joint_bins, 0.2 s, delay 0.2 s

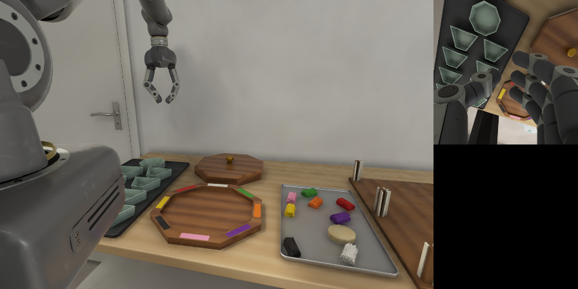R joints 12 47 18 58 -41 93 59, 754 -40 1127, -1 0 -100, 12 -99 0, 13, tips 0 -19 176, 30 17 178, 0 17 178, -30 17 178. Torso joints 832. Base. Camera -155 -222 1193, 96 -1 -27, -2 -100 -2

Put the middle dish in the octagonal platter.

122 144 123 122 134 115 154 23 128 128 128 128 128 128 128 128 128 128 128 128 128 128 128 128
